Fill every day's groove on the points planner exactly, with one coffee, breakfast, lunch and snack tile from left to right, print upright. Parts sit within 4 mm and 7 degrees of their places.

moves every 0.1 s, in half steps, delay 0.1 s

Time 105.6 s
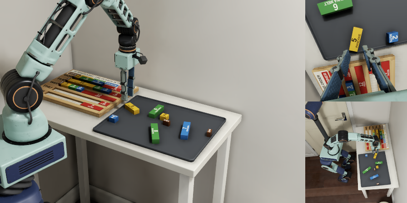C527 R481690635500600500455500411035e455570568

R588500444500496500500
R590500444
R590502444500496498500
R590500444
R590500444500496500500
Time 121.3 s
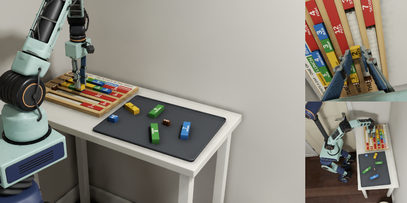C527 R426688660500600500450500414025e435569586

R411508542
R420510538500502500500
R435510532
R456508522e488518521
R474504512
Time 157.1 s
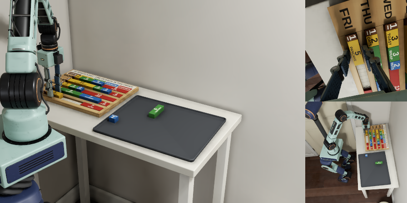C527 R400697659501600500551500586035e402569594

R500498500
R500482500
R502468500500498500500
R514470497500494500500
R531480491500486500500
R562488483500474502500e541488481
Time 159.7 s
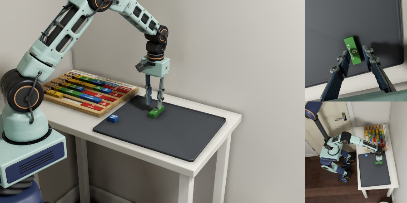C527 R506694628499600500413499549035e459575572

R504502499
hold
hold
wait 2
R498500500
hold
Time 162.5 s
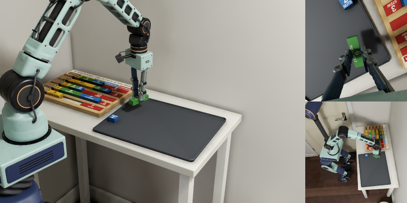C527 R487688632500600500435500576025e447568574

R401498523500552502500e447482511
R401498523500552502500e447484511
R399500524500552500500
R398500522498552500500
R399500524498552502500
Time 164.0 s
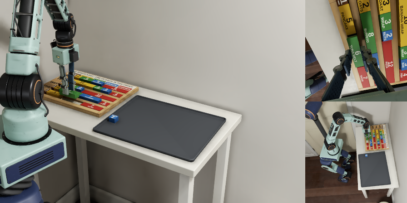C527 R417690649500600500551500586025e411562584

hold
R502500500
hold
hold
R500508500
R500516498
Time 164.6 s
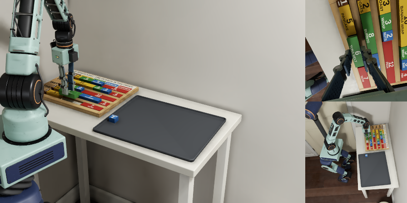C527 R417691649500600500551500586025e410562584

R498522498
R498522500
R498518502
R498514500
R498510500
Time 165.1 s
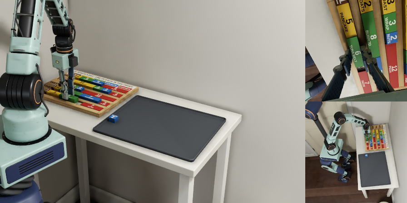C527 R417696649500600500551500586025e410564587

R500506500500500500510
hold
hold
hold
R500498500
R500484500
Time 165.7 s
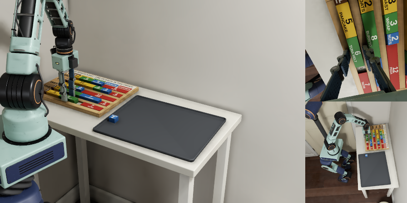C527 R417697649500600500551500586035e410565588

R502468500
R510470492
R526480480
R551488462
R571490448
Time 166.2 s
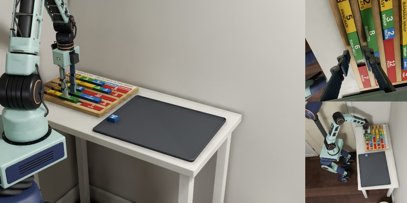C527 R419691647500600500551500586035e411562583

R583492439
R587496436
R589500436
R589502436
R585508437
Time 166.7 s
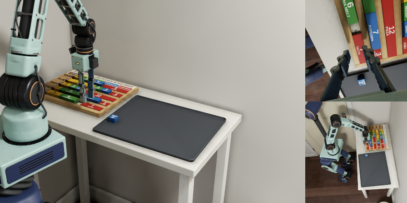C527 R444690629500600500551500586035e420557572

R587512436
R576516443
R562516454500498498500
R542514468
R526510480
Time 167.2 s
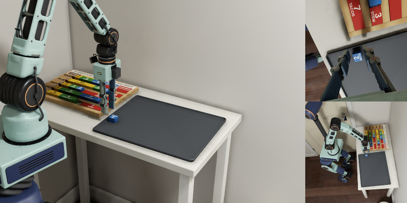C527 R464694614500600500550500586035e427558569

R510504492
hold
R500500502500500500500
hold
hold
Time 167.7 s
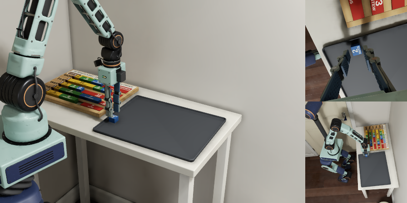C527 R466694612500600500550500586035e428558569

R498514500500502500500
R500528500
R500526500
R500512500500500500479
R500504500
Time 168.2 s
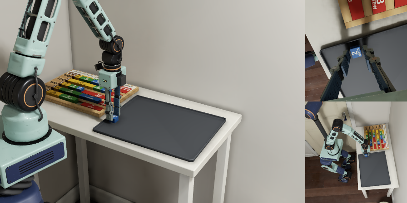C527 R466699612500600500551500586035e430560572

hold
hold
hold
hold
R500496500
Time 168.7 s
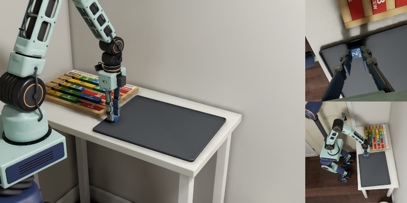C527 R466699612500600500551500586025e430560572

R500478500
R500460500
R497458503500492500500
R491468506500480500500
R484476514500462500500
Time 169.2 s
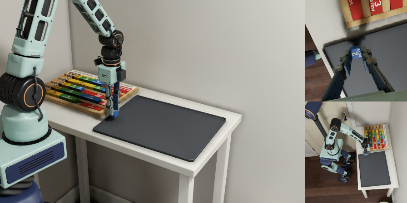C527 R466692612500600500549500587025e427557568

R477480517500444500500
R474486522500436500500
R474492522500434500500
R474498522500434502500
R474500520500432502500
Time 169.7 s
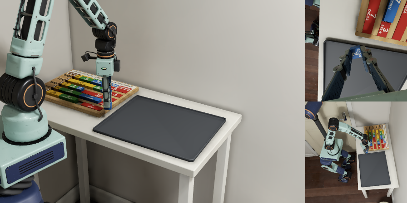C527 R460688617501600500500500600025e424556566

R472500520500432500500
R472500522500434500500e509502502
R472500522500434502500
R474500522500432502500
R472500522502434500500
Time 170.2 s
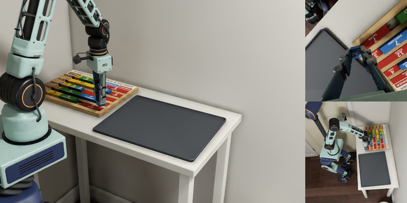C527 R452688623500600500440500580025e426556566

R472500522502432500500
R474500520500434502500
R474500520500434502500
R472500522500432500500
R472500522502434500500
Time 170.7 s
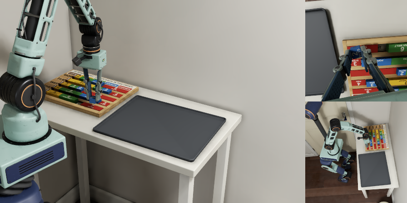C527 R445688629500600500404500527025e428557568

R474500522502432500500
R474500522500432500500
R472502522500434500500
R472504520500434502500
R472506520500432502500
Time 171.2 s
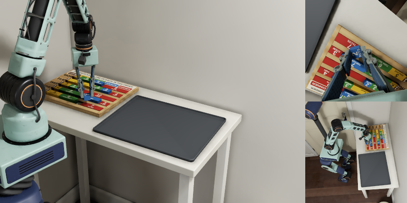C527 R437688636500600500407500464025e430559571

R474508522502434500500
R478510519502442500500
R481508514500454500500
R488506511500468500500
R491506508500480502500
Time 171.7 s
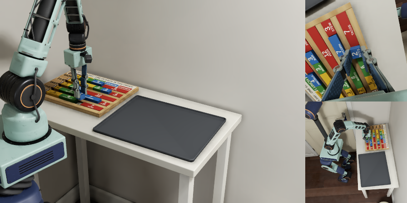C527 R431690641500600500441500420025e433562575

R497504503500490502500
hold
hold
hold
R500506498500498498500
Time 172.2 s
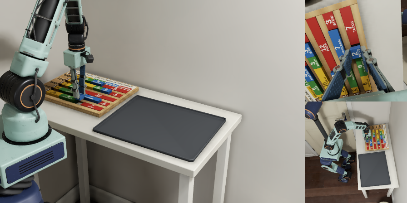C527 R430691642499600500449500414025e434563576

R500514498
R498518500500498500500
R496516501
R498514500
R500514500
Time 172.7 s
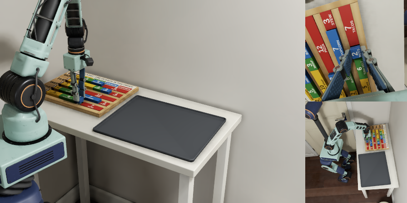C527 R429694642500600500450500413025e435564578

R500514502
R500514500
R500508500
hold
hold
R500500500500500500510
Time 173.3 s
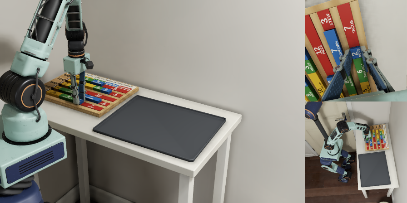C527 R429697642500600500450500413025e435566580

hold
hold
hold
R500492500
R500474500
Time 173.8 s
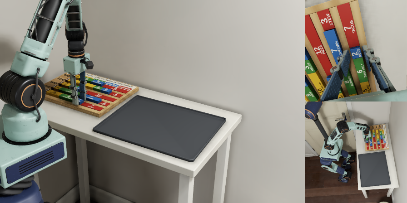C527 R429697642500600500450500413035e435566580

R501450494
R500426482
R501418459500500500540
R502426432500500500540
R502442422498500500540
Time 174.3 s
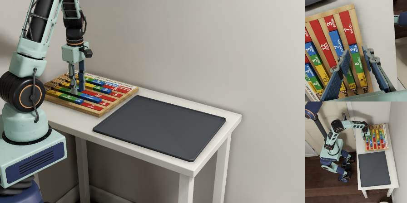C527 R429682637500600501450501413035e430558568

R503454428498500500538
R502466444
R500478461
R500490480
hold
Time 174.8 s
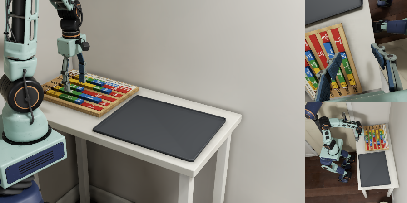C527 R430670620500600501450501413080e414550550

R502500500
hold
hold
hold
hold
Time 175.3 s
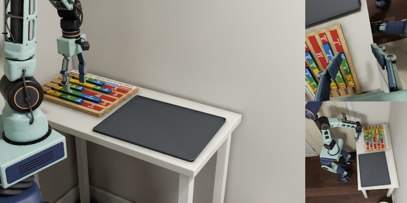C527 R430670619500600500450500413080e413550549

hold
hold
hold
hold
hold
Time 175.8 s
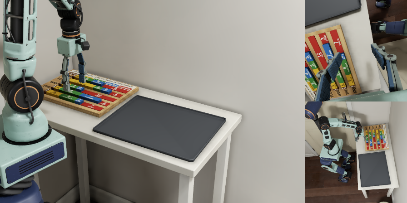C527 R430670619500600500450500413080e413550549

done
